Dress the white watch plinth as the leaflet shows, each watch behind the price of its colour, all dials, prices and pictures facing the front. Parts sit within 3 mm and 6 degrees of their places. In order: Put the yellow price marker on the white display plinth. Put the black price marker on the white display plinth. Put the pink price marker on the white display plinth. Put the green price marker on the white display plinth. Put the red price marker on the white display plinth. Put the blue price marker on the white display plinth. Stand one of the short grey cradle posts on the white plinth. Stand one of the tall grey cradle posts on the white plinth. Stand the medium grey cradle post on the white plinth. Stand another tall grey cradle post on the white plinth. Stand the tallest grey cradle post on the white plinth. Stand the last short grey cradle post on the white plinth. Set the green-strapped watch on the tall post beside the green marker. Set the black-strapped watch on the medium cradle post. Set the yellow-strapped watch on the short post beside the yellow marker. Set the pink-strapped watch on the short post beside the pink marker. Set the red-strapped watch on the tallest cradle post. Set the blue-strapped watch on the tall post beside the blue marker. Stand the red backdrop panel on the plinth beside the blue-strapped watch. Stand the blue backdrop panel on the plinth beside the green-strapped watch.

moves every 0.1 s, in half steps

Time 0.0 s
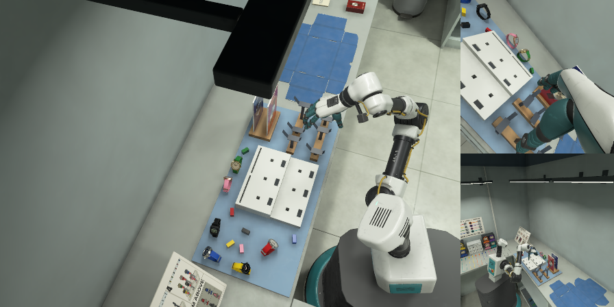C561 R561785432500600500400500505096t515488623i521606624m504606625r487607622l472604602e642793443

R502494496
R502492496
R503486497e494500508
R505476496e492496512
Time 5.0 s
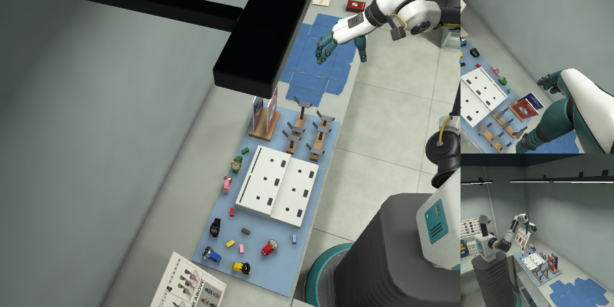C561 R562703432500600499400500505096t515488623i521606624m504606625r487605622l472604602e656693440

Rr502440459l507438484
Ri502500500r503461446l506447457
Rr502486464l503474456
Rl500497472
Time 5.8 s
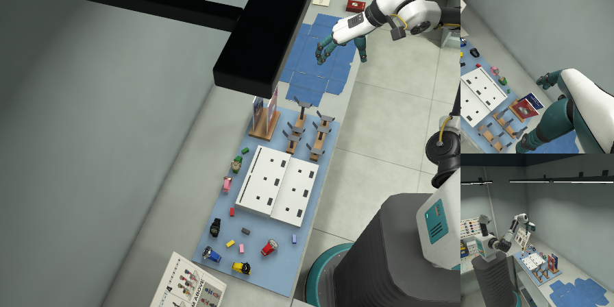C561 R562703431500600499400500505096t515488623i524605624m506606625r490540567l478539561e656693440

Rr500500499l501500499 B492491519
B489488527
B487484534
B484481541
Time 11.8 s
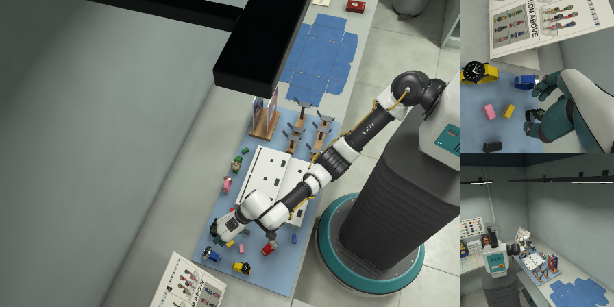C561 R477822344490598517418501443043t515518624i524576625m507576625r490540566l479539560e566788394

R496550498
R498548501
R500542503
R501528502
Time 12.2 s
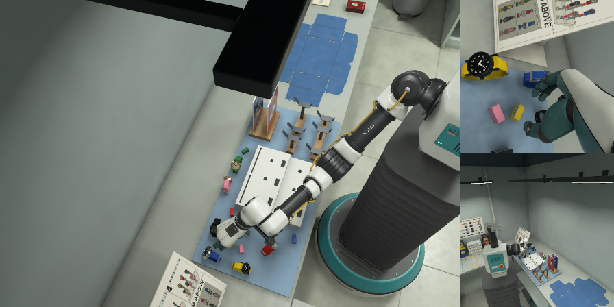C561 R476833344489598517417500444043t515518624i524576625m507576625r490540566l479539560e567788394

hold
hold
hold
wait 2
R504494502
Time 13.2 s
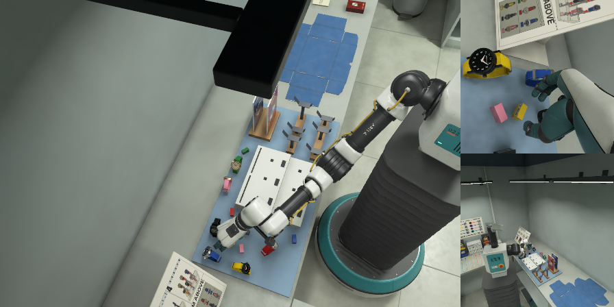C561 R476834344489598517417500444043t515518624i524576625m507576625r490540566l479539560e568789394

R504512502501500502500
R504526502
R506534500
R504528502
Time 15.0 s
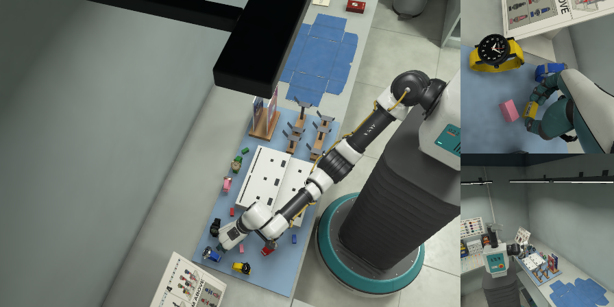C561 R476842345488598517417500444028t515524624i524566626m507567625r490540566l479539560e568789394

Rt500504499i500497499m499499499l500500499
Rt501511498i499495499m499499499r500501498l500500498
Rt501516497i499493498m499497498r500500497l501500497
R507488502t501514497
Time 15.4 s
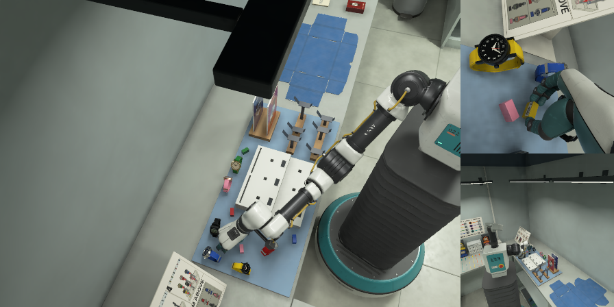C561 R476842345488598517417500444026t515525624i524565625m506566625r490541564l479539558e568789394

R511474506i499492498m500495498r500500497l501501497
R526462515500498503500r500500497
R548460525497494505500l500500498
R568464533494490505500r500500497l500500498
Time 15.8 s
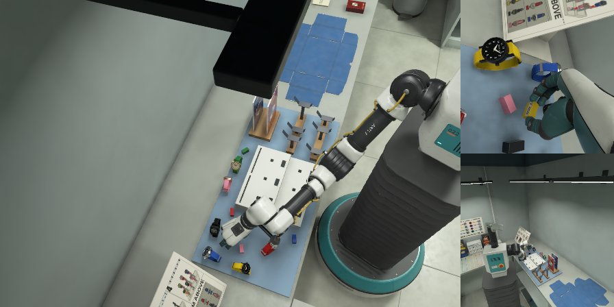C561 R481837347486598516418498442025t515526624i524565625m506566625r491540561l479540555e572795400

R584470539491486502500
R595476540491482502500r500501497l500501498
R602482542492478499500
R606486543490474498500
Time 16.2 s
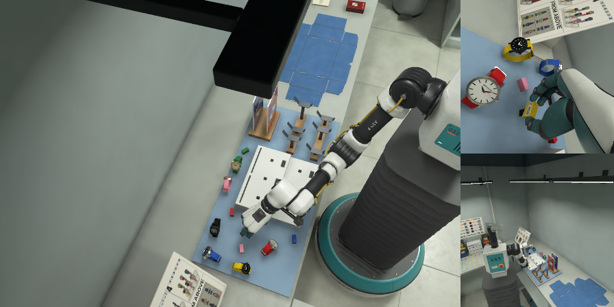C561 R499832355482598508426492433025t515526624i524565625m506566625r491541558l479540553e584806418

R604488545490472495500r499501498l500501498
R606490543490470495500
R607492545492466494500
R605494542492464491500r500502499
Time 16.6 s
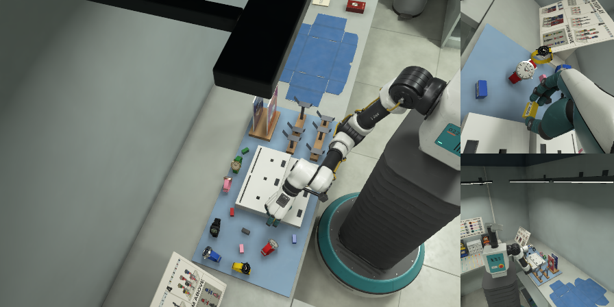C561 R521830364484599498442489419025t515526624i524565625m506566625r490542556l478541551e593808442

R598498537495464488500
R590504534497466490500
R564512522498476491500
R539516511499486493500
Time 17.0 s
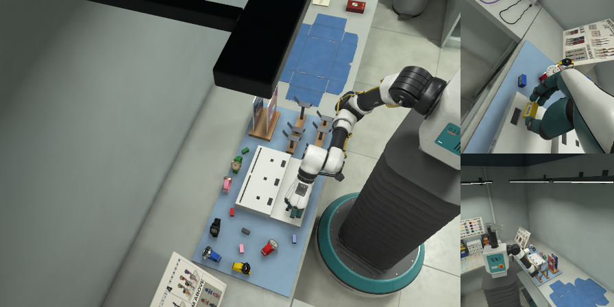C561 R538831371490599492459489409025t515526624i524565625m506566625r490543556l478541551e595801462

R517512501
hold
R500500497500498500500
hold
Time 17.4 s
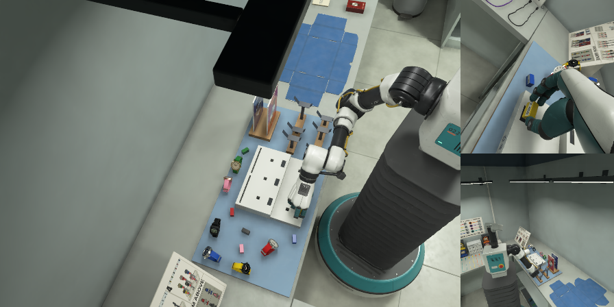C561 R541833372493599492463490408025t515526624i524565625m506566625r490543556l478541551e595801464

hold
hold
hold
R500498494
R501500492
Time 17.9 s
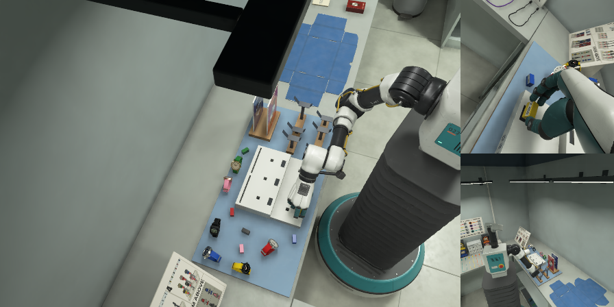C561 R541833372493599492463490408025t515526624i524565625m506566625r490543556l478541551e595800464

hold
hold
hold
R500498500499500496500
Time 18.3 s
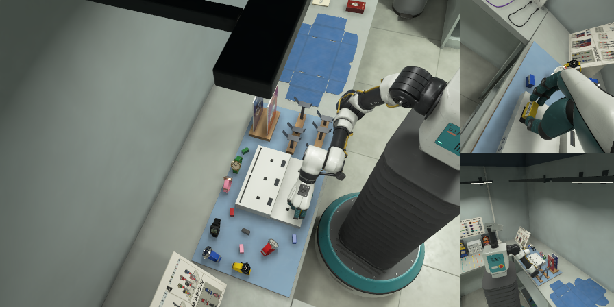C561 R541833371493599492463490408025t515526624i524565625m506566625r490543556l478541551e595801463

R498500501496500493500
R496502501495500491500
R497502500494498490500
R497500500492498491500
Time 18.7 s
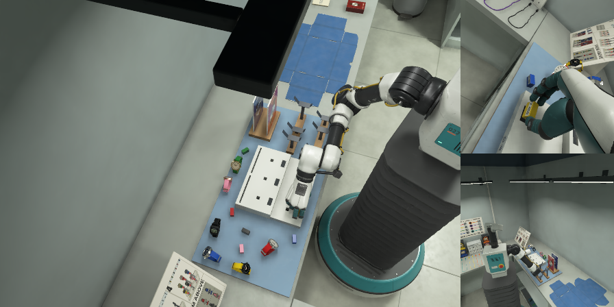C561 R540834372499599488463489408025t515526624i524565625m506566625r490543556l478541551e590797467

R497500500493500492500
R499502498496500495500
R500506497
R503506497
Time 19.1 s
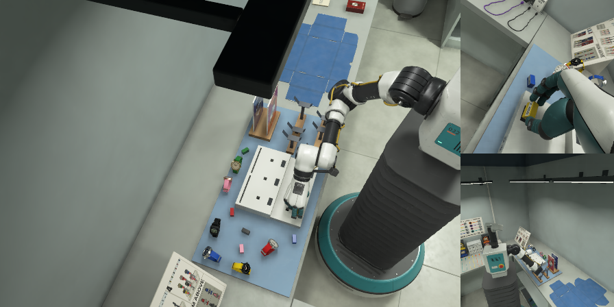C561 R540835372503599485463487408025t515526624i524565625m506566625r490543556l478541551e588794469

R503504497
R500502500
R497502503
R498500504
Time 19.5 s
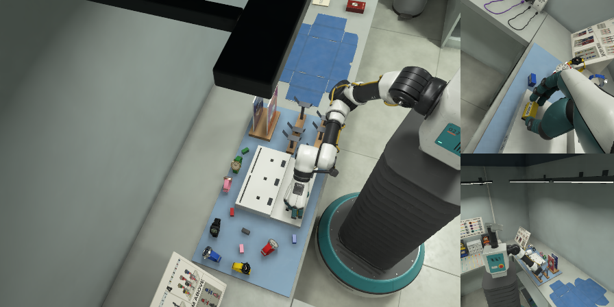C561 R540836372503599485463487408025t515526624i524565625m506566625r490543556l478541551e588794470

R500498503
R500498500505500503500
R502500496511500509500
R505500493513500512500t500512497i499491497m501496499
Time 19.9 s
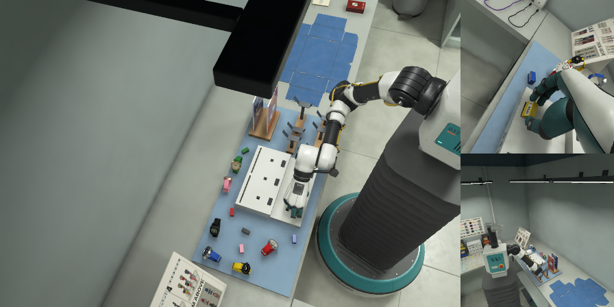C561 R539836373500599488463489408025t516526624i524566626m506566625r490543556l478541551e590796468

R506500495515502514500
R506500495515502514500
R506502495515500511500
R505502493
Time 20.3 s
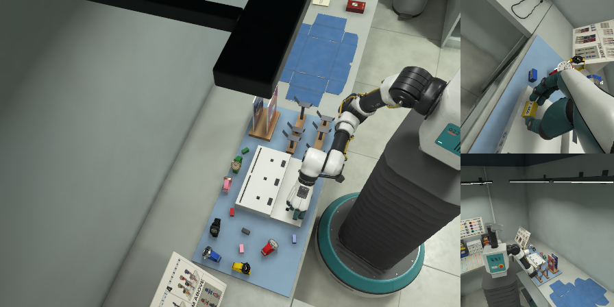C561 R540836372492600497463494407025t515526624i524566625m507566625r490543556l478541551e598804459

R503504495
R502502496501500502500
hold
hold
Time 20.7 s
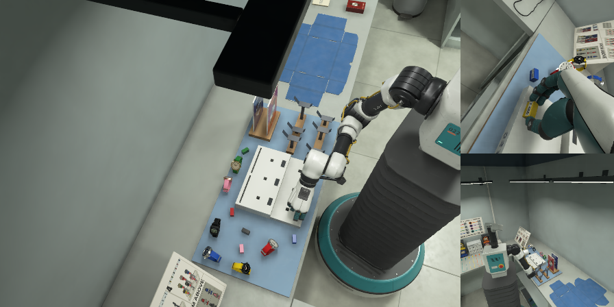C561 R540837372490599500464496407025t515526624i524565625m507566625r490543556l478541551e600806456

Rt500509498i498493498m500496499
Rt500503500i499498500m500499500
Rt500499500i500501500m500501500
Rt500497500i501503500m500503500
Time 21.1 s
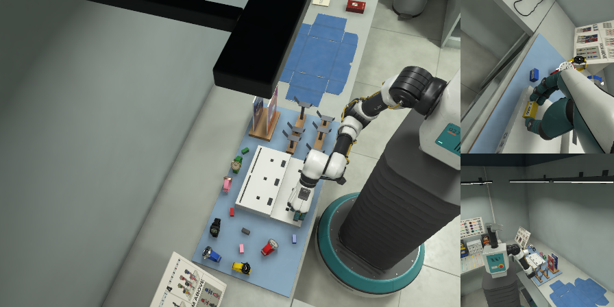C561 R540837372490599500464496407028t515524624i524566625m507567625r490543556l478541551e600806456

Rt500495500i501505500m500505500
Rt500494500i500508500m500507500r500498504l500500503
Rt500497500i499506500m499505500l500499503
Ri499503500r500498507l501498506
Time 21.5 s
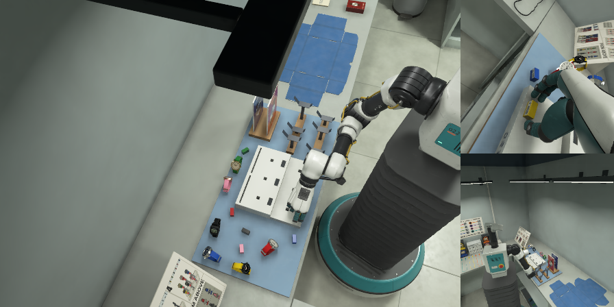C561 R540837372490599500464496407040t514519624i524574625m507574625r490541559l478541554e600806456

R500494497r500500504l500499504
R497482497r500500503l500500503
R492470497500502500500r500500502l500500502
R471468488502504499500r500500502
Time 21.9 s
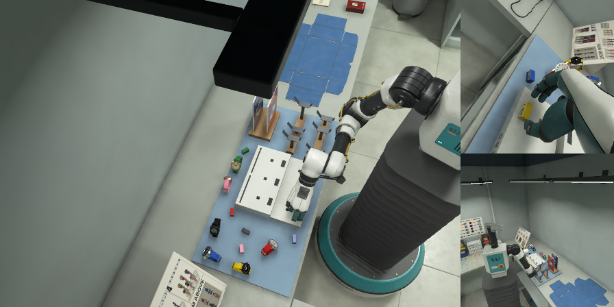C561 R539834371490599500463496407040t514519624i524574625m506574625r490541563l478540558e598805456

R448474479502506499500r500500502
R421480470502508496500r500500502l500500501
R408486466502510496500
R399488465500512494500r500499501
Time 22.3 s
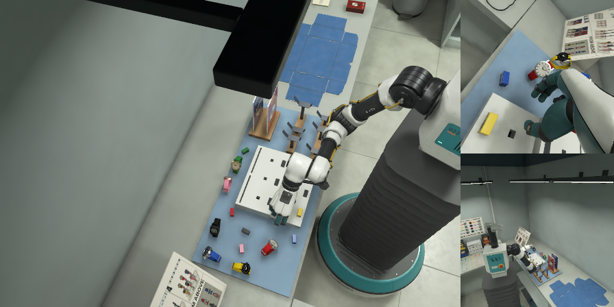C561 R522830366493600502457498410040t514519624i524574625m506574625r490541566l478540559e585804448

R400492467500512494500l501499501
R400496470499512496500
R404502472499512496500
R410508475498512494500
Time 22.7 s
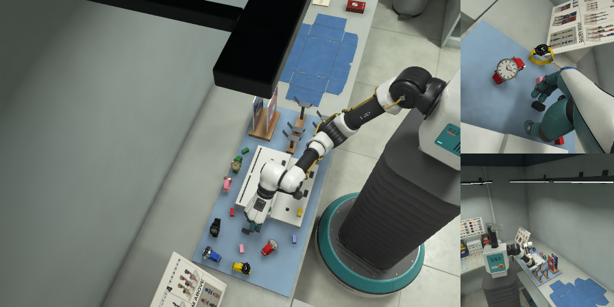C561 R501831360498600502449500414040t514519624i524574625m506574625r490540566l479539560e573800433

R419512477496510495500
R442518484
R468518491498504501500
R489512496
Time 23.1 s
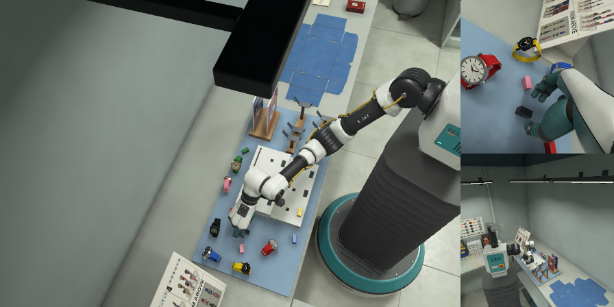C561 R490835357501600500446500416040t514519624i524574625m506574625r490540566l479539560e567796423

hold
hold
hold
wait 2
R504498502
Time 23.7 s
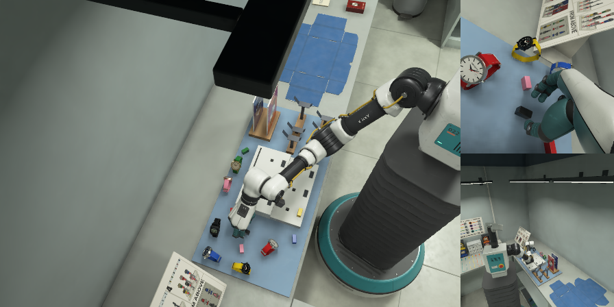C561 R490835357500600500446500416040t514519624i524574625m506574625r490540566l479539560e567796423

R505496503
hold
hold
hold
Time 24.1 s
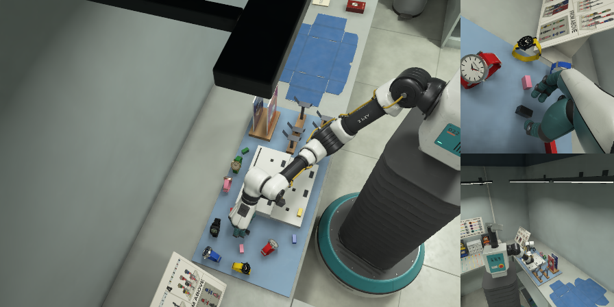C561 R490835357500600500446500416040t514519624i524574625m506574625r490540566l479539560e567796423

R502500499500492500500t501505500i500495500m500496500
R500502497500484500500
R502510499500488500500i500495500m500496500
R503516500500494500500t500500501i500499500m501500500
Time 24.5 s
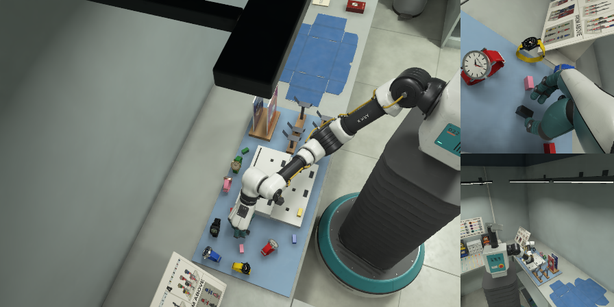C561 R490836357500600500452500412031t515524624i524569625m506570625r490540566l479539560e566795423

R503522500t500504499i500498499m500498499r500500499l500500499
R503522500500500500500t500502500i500499500m500498500r499500500l500501500
R504520499t500504499i500497500l500500499
R504514499t500507499i500496500m500497500r500501498l500501498
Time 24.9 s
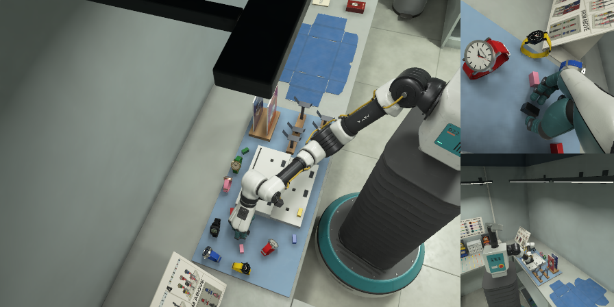C561 R490842357500600500452500412027t515526624i524567625m506569625r490540566l479539559e567796422

R502506499t500501500i500499500m500499500r501500500l501500500
R501500502t500498500i500502500r500500501l500500501
Rt500496501
hold
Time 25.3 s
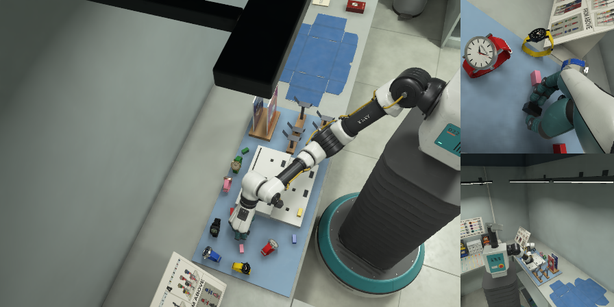C561 R490843357500600500452500412025t515527624i524567625m506567625r490540566l479539560e567796422

R503496500
hold
Rt500505500i500496500m500496500
hold
Rt500505500i500496500m500496500
Rt500504500i500495500m500496500
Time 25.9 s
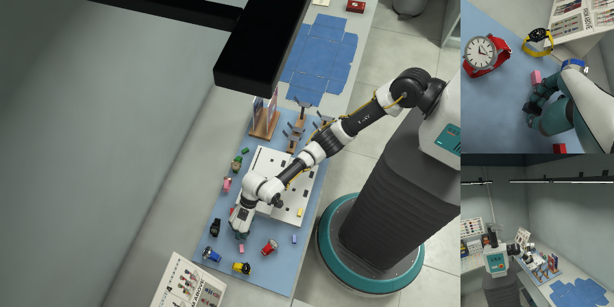C561 R490843357500600500452500412018t515530624i524564625m506564625r490540566l478539560e567796422

Rt500504500m500496500
Rt500504500i500495500m500496500
Rt500504500i500495500m500496500
Rt500501500i500499500m500501500
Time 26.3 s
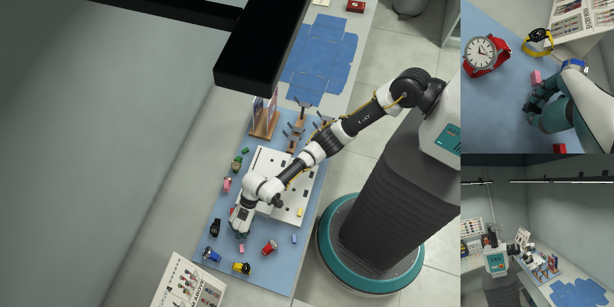C561 R490843357500600500452500412012t515533625i524560626m506560625r490540566l478539560e567796422

Rt500506498i499498499m500498499r500500499l501500499
Rt501511496i499496498m500496498r500500497l501500497
R503496500t501513496i499494498m500494498
R507484502500496500500r500500497
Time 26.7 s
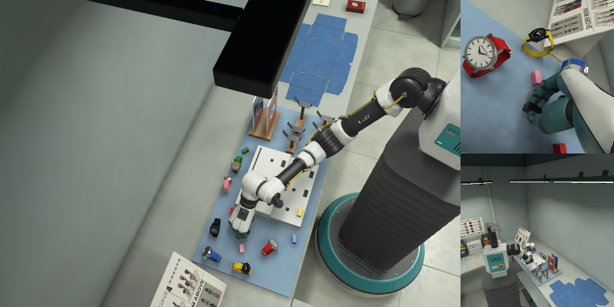C561 R490843357500600500452500412010t515535624i524560625m507560625r490540564l479539557e567796422

R517470504501490502500i499493498m499493497r500500497l501500497
R539458509502474506500
R564456513504458507500r500500497
R581454520505444509500t501512496i499494498m500494498r500501497l500500498
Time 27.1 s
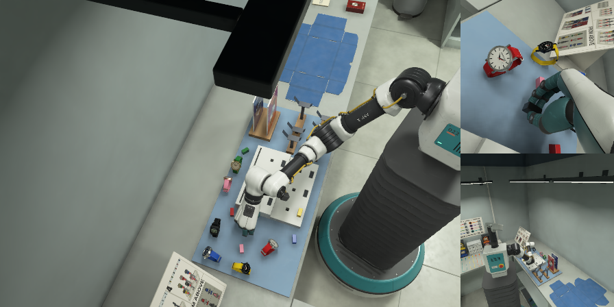C561 R497836358497600501468500405010t515535624i524559625m506559625r490540561l479539555e568797428

R590458525505438509500
R591464532507434508500r500501497l500501498
R589472536507434508500
R585482543508434506500
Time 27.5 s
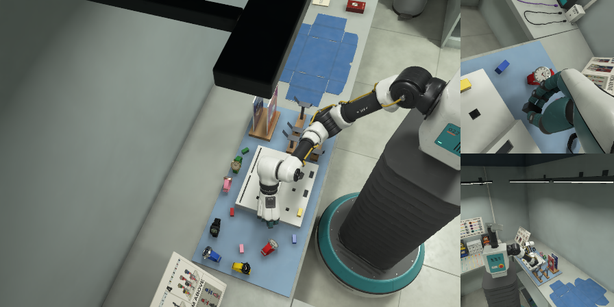C561 R514829365488599502512504401009t515535624i524559625m507560625r490541558l479540552e568795443

R586490550507432505500m499494497r500501499l500501499
R582496556508432503500
R579500558508434503500
R576504561510434502500r500501499l500501499
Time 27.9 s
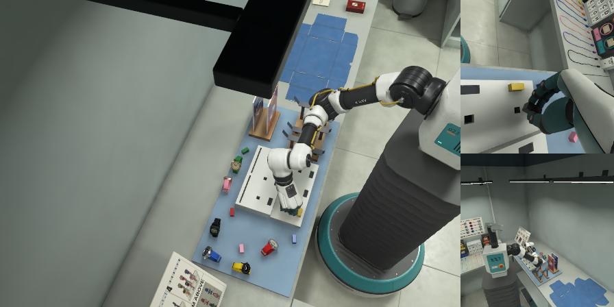C561 R531828376483599501556511418009t515535624i524559625m506559625r490542557l478541552e567788458

R575506562508434501500
R571510561508436501500
R567514556507440499500
R547518539504458499500
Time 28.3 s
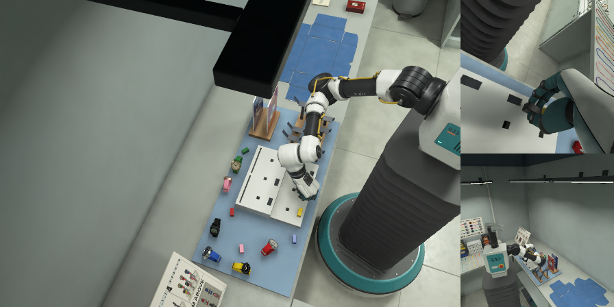C561 R545831389481598498586515451009t515535624i524559625m506559625r490542556l478542551e567781468

R527520522503474497500
R509512508
R503504500
hold
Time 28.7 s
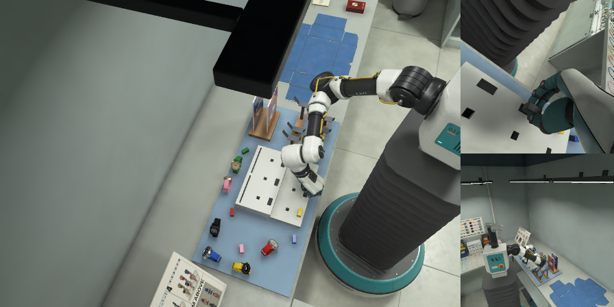C561 R549834392483598497591515462009t515535624i524559625m506559625r490542556l478542551e569782469

hold
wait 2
R500498497
R499498496
hold
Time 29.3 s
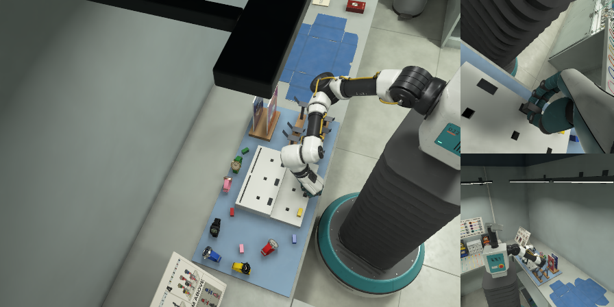C561 R549834392483599497591515462009t515535624i524559625m506559625r490542556l478542551e569782469

hold
hold
R502500499497496503500
R502502499493492504500
R503506500
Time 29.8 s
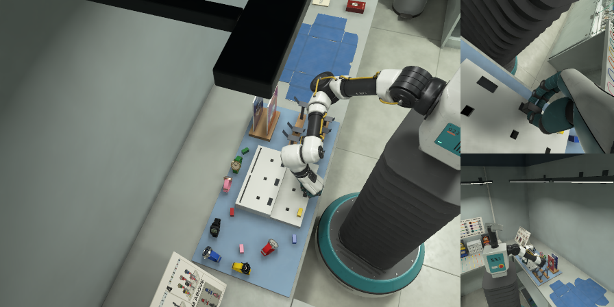C561 R548834391482598495592515464009t515535624i524559625m506559625r490542556l478542551e569781470

R503506500
R502506499
R500504497
R503502497
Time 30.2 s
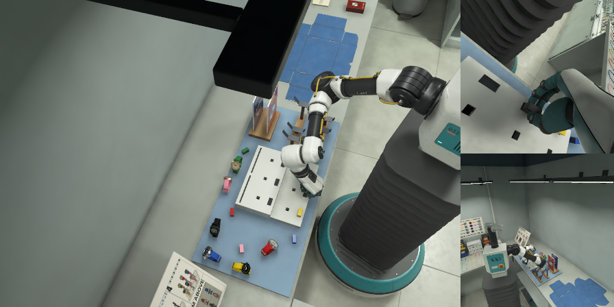C561 R549836392482598494592515464009t515535624i524559625m506559625r490542556l478542551e570782470

R507500499
R508500501
R507498502
R503498500500500494500
